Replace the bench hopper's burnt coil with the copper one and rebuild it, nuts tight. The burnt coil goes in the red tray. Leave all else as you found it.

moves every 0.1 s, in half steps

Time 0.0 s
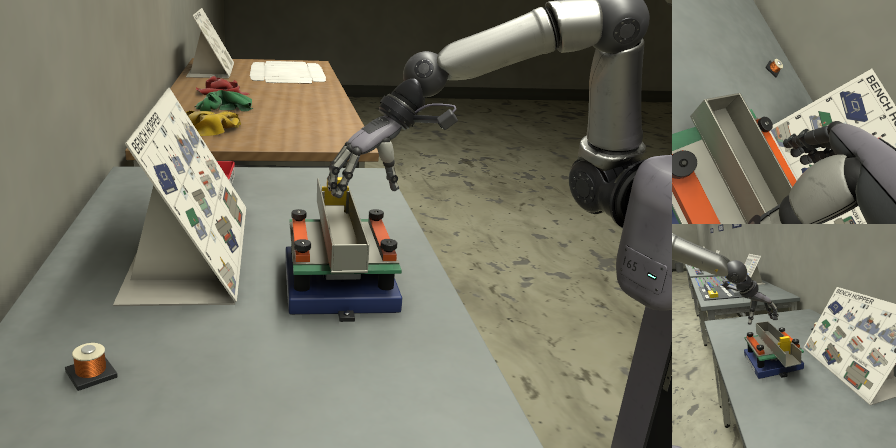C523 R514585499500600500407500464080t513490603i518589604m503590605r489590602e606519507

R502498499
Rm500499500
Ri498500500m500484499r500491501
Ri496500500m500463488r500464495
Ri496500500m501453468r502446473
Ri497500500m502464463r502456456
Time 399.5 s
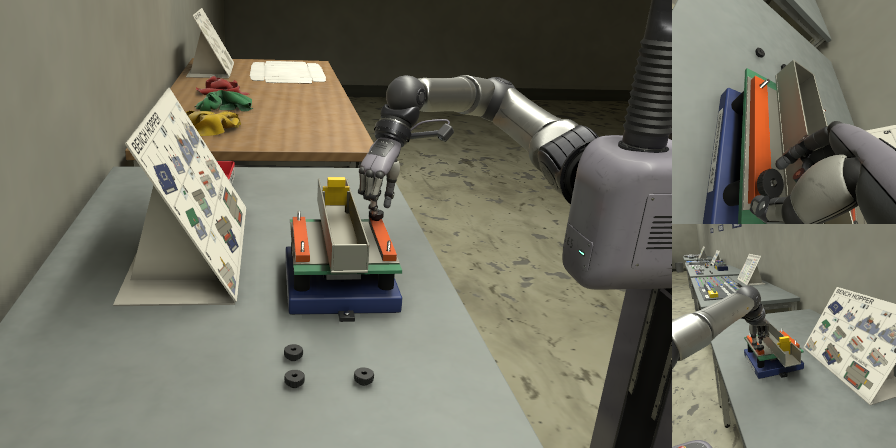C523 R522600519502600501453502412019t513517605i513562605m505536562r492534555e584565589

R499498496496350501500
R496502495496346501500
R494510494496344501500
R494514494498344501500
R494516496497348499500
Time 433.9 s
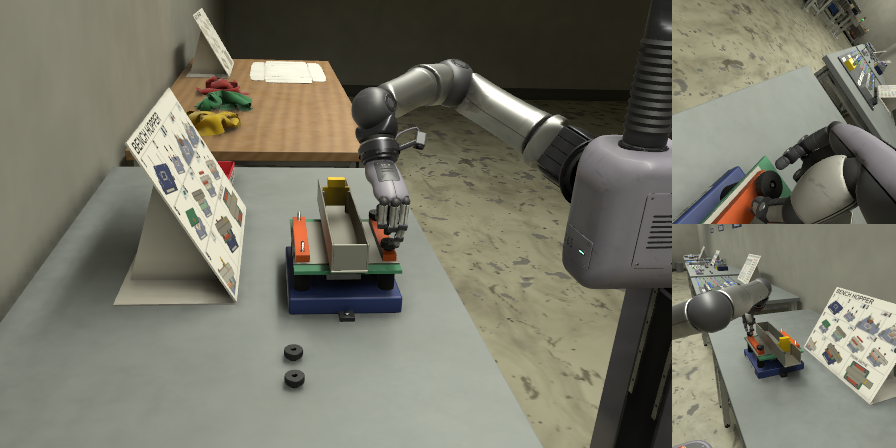C523 R524600486500600502532502405020t513517605i513561605m505537562r491534555e558554569

R496516495497344499500e415532404
R496516495497354499500e427526402
R497510497497398499500
R499504498
hold
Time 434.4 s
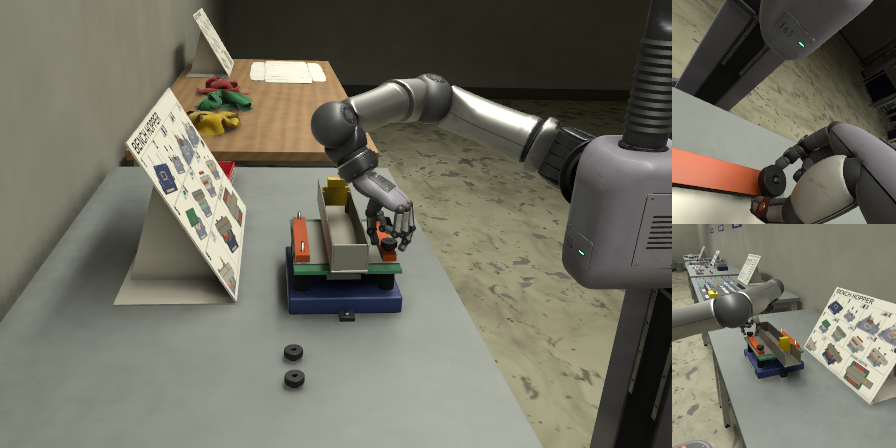C523 R523602486500600500590500456020t513517605i513561605m505537562r491534555e545559553

hold
hold
Rt500501500i500499500
Rt500506500i500495500
R501500497500506500500
R502500499500512500500t500505500i500495500
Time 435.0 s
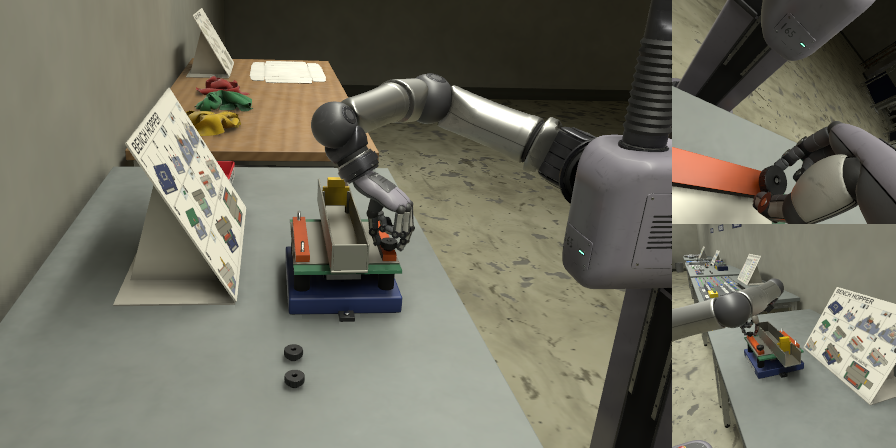C523 R523603486500600500589500455013t513521605i513558606m505537562r491534555e545559552

R502498499500526500500t500505499i500495499
R504498499503564501500t502521493i503478492m500500498r500500498
R504498499503606501500t505536483i506466482m500500497
R504498499500638500500t506538480i507464479r500500497e568486591
R502498499498650501500t506536482i507465481m500500497
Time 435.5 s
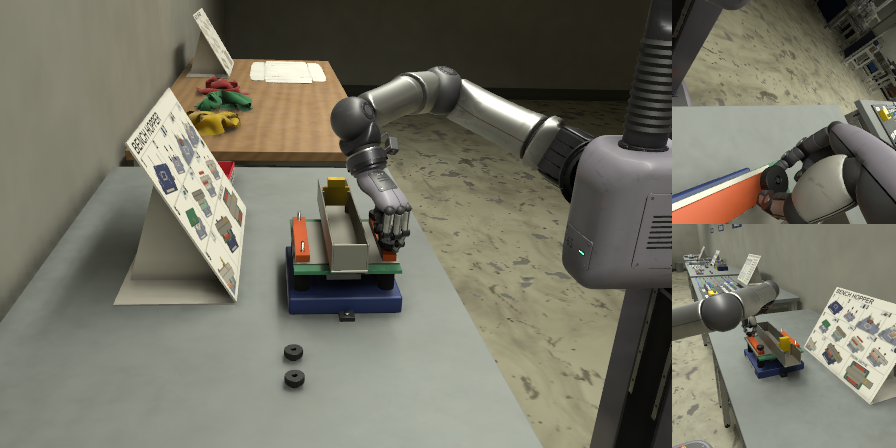C523 R523603486500600502546502411009t511524604i513555605m505537559r491534553e551557562

R502496499498648501500t506534484i506467483r500500498
R501496497498642501500t505529487i505470486m500500497r500500498e572460552
R503496497496632501500t505525490i504474489r500500498
R503496497496624501500t504520493i503479492m500500497r500500498e556424498
R503498497498618501500t504515496i502484495r500501498
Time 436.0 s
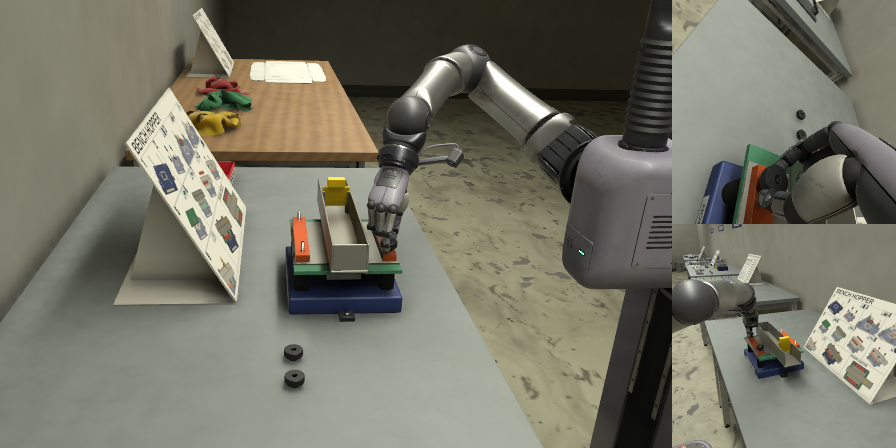C523 R523603486501600501459501409009t511524604i514556605m505537556r491534550e566548572

R501498497498616501500t504513497i501486496m500500498r500501498
R501498497501616502500t504512497i502487497m500501498r500501498e522408434
R501498497501620502500t504511497i501488497r500501498e507420420
R501498497501632502500t503510497i501488497
R499498498501644502500r500501499e489426367
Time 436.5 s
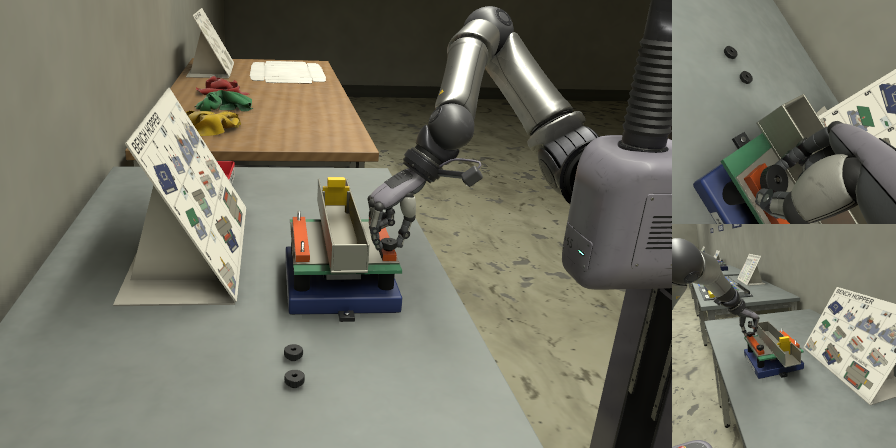C523 R523603486502600499402502481011t513524604i512557606m505538553r491536547e570529558

R499498498501654504500t502511497i502485496
R499496498503656503500t502514496i503483495e481456346
R499498498503656503500t502515495i503483494
R501498497503656501500i503484495e472500370
R502498499503656501500i502485495
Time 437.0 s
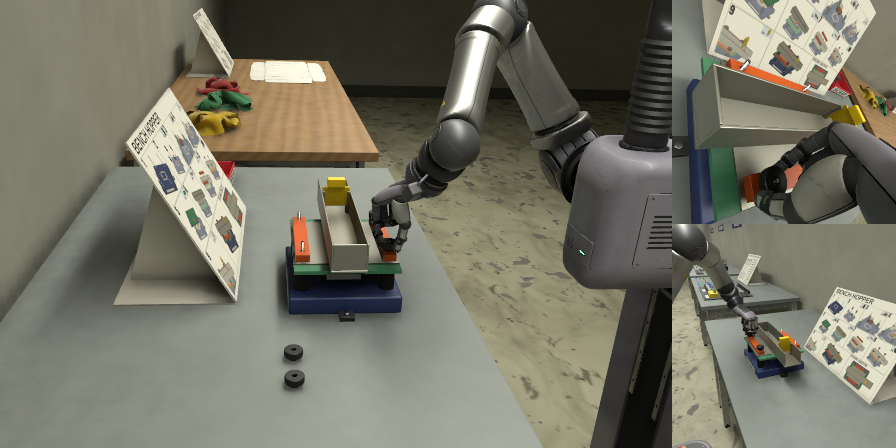C523 R523603486500600499441501580011t512522604i513555605m505538553r491536547e566520529

R504498499502636499500t503519494i502483494e470522417
R503496497502590499500t503521493i502482493
R503498497502544499500
Rt503520494
hold
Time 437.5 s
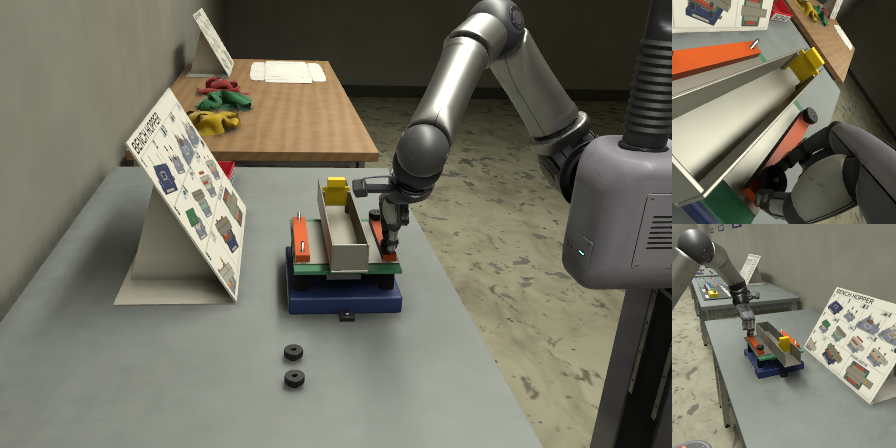C523 R523603486500600500488500599010t513523604i512555605m505538553r491536547e562523518

Rt502520493i503480493
Rt501517494i503483494
R502498499500492500500t500507498i501492498
R502498499500478500500t500499500i500501500
R504494499500440500500t500498500i500502500e515486533
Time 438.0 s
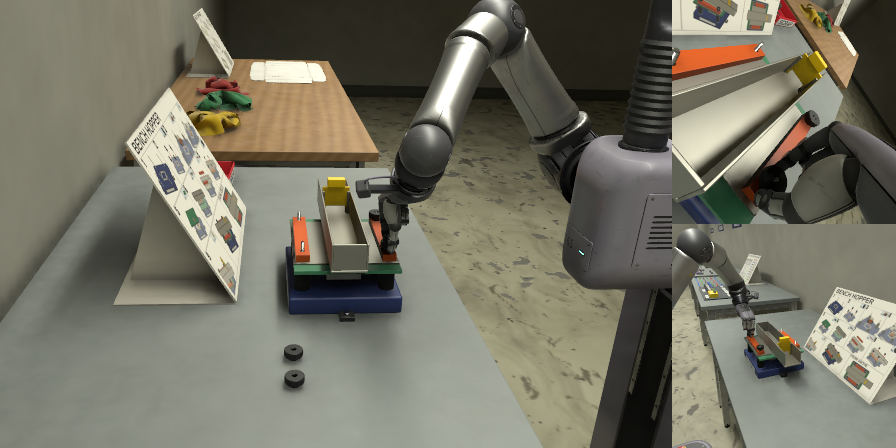C523 R523603486500600500480500598013t514522604i512557605m505538553r491536547e563523518

R504490501500398500500t500497500i500503500
R506482500500366500500t499496500i500503500e534480596
R509478501500352500500t500496500i500503500e537490623
R510482499500346500500t500497500i500502500m500499502r500499502e531510644
R506490498500346500500m500499505r500499504e521534653
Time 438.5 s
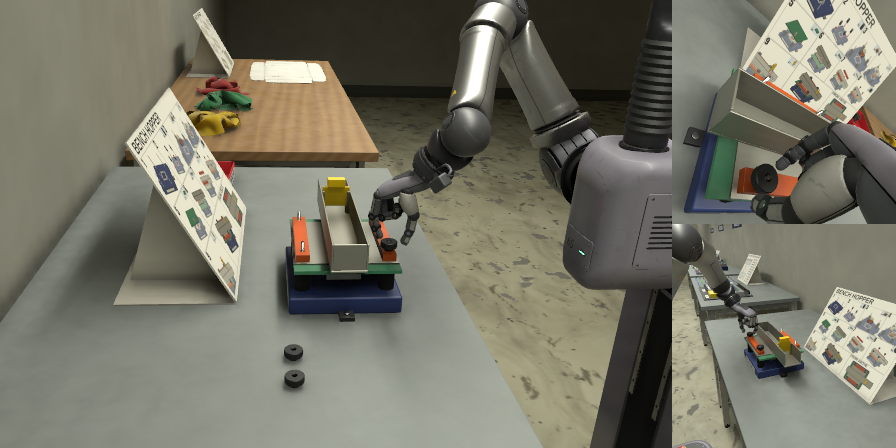C523 R524600486501600500408501539019t513518604i512561605m505537554r491536548e569520537

R504496499500346500500t499499500r500499504e514558657
R502498499500346500500m500500505r500499505
R502500499499354503500m500500505r500499504
R502500499499366503500r500499504e497596604
R499498498499376503500m500500502
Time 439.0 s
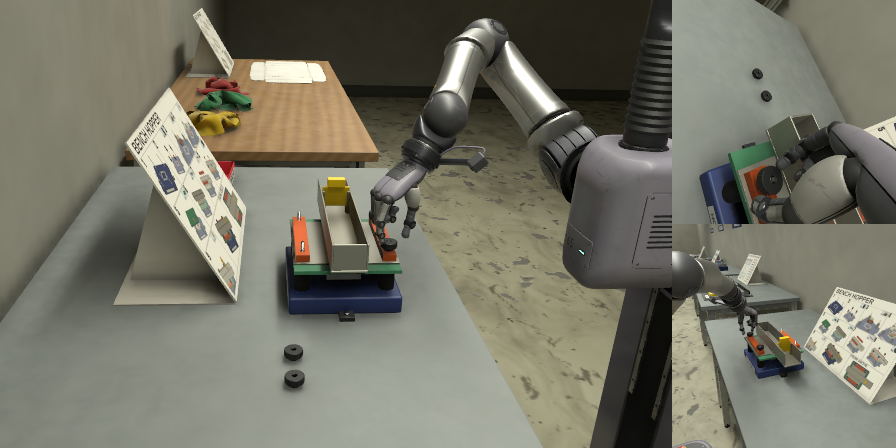C523 R525600486501600500416501446019t513517604i512561605m505536561r491534554e571535566

R497498499499380503500m500500501e472598556
R497498499498380501500
R497500499498374501500
R499500498500364500500
R499502498498356501500e427554459
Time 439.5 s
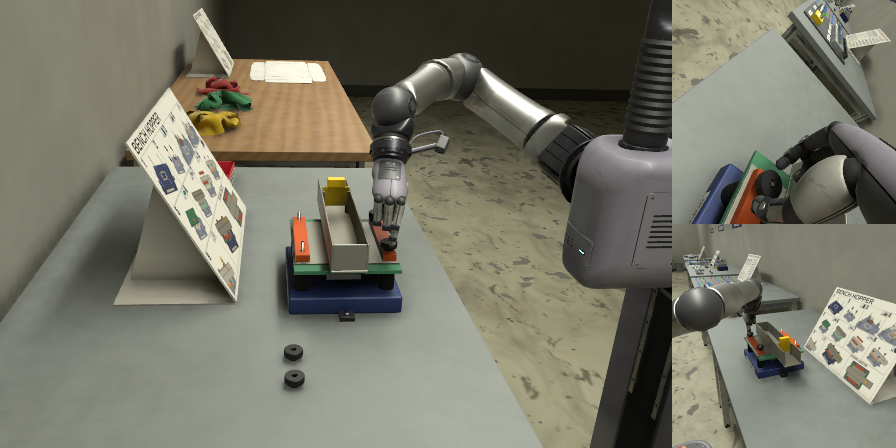C523 R524600486501600502499502400019t513517604i512561605m505536562r491534555e563552572

R499508496498348501500
R497514497497346499500
R494516496497344499500
R496514495497370499500
R498508494497418499500
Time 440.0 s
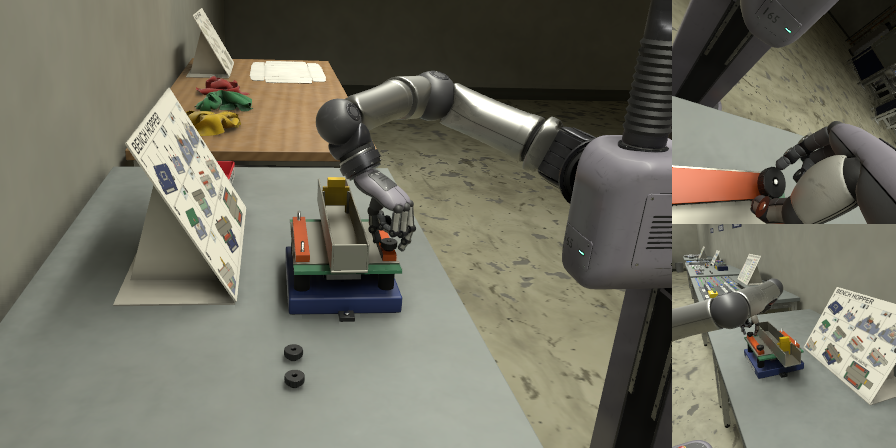C523 R523602486500600500586500448019t513517604i512561605m505536562r491534555e547558555

hold
hold
hold
hold
R502498499501504502500t500504500i500496500
R502498499501506502500t500505500i500495500
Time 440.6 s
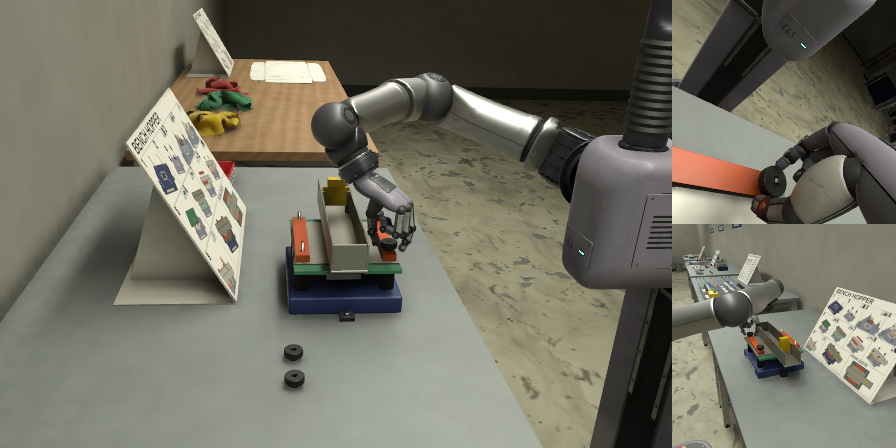C523 R523603486500600500590500456018t513518604i512561605m505536562r491534555e545559552

R502498499500512500500i500495500
R502500499500524500500t500504500i500495500
R502500499502564499500t500508498i501491498e527502548
R502500499503608501500t503528489i505473488m500500498r500500498
R502498499500638500500t507542477i509460475m500500497
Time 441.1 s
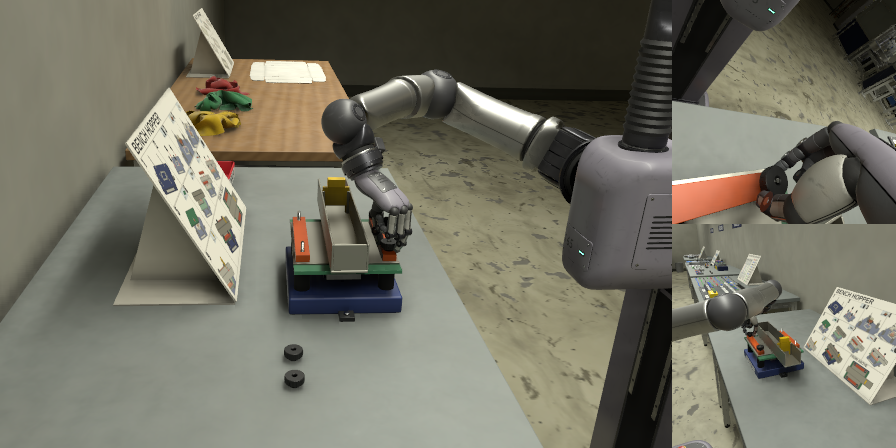C523 R523603486500600502564502423010t511523604i513555605m505536561r491534554e548558559

R502498499498650501500t507539479i508463477r500500497
R502498499498648501500t507537481i508464479m500500497e577474573
R503496497498642501500t506532485i506467483r500500498
R503496497498632501500t506528488i505470486m500500497r500500498
R501496497496624501500t506523491i504476490r500500498
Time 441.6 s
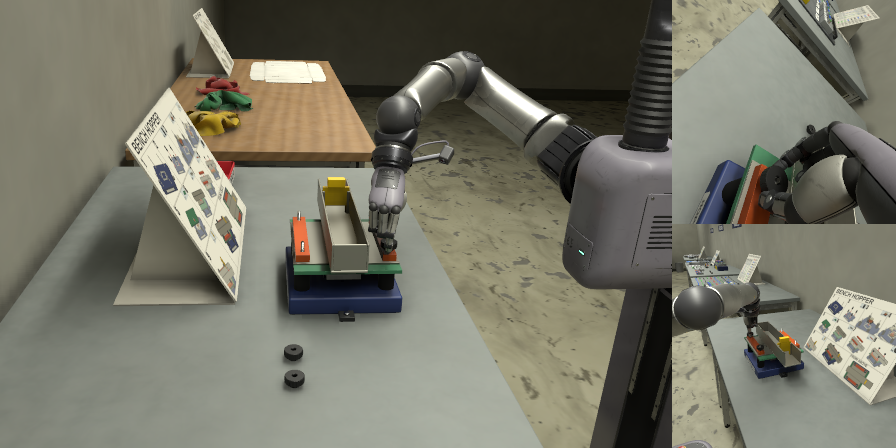C523 R523603486501600502467502406009t510524604i514555605m506537557r491534551e563551572

R501498497496618501500t506517495i502482494m500500497r500500498
R501498497498616501500t506514496i501485495r500501498
R501498497500616500500t505512497i502487496m500500498r500501498
R502498499501620502500t505510498i502489497m500501498r500501498e508414417
R502498499501632502500t505512497i502487496
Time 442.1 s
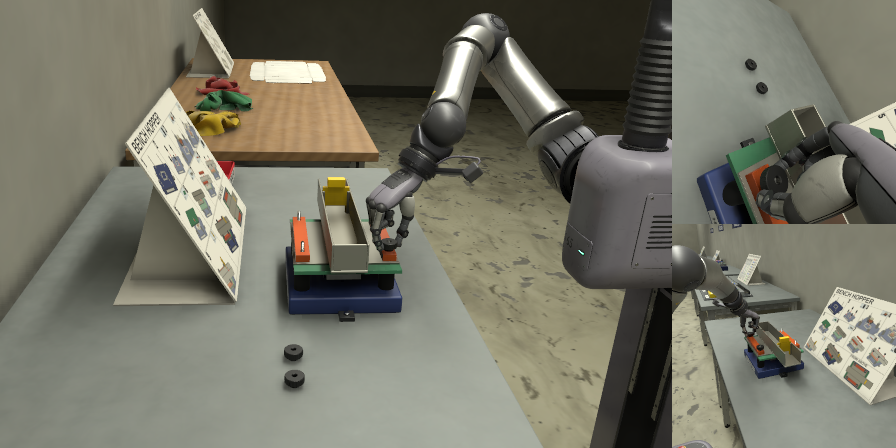C523 R523603486502600500407502462010t512523604i513556605m506537553r491535548e570532563

R501498497501644504500t505518494i503480493r500501499
R501498497503652503500t505522492i504476491e486438349
R501496497503656503500t503523491i504475490
R501498497503656501500t504524491i502474489e475480356
R501498496503656501500t508531486i498469483
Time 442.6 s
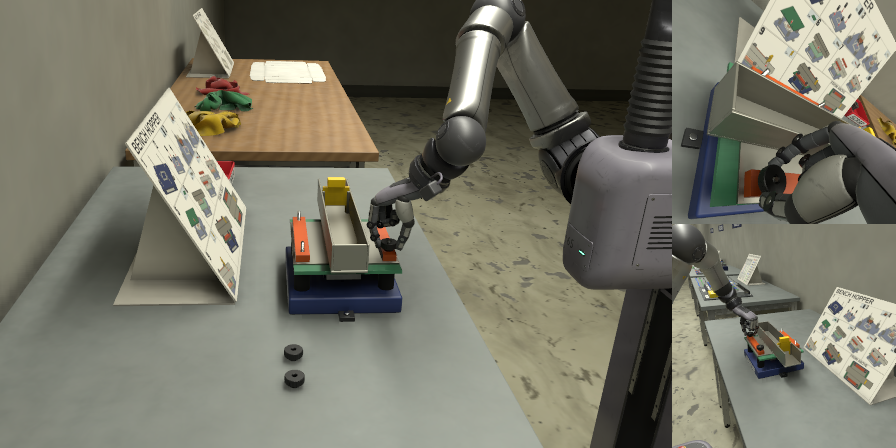C523 R523603486501600498424501565009t509524604i517554605m506538553r491536547e567521535

R501498497503656501500t511532484i500468482e467514389
R504498499502636499500t510529487i503472487
R506496498502590499500t507524491i503478491
R503496497502544499500t504518494i502483494
R501498497t502513496i502487496
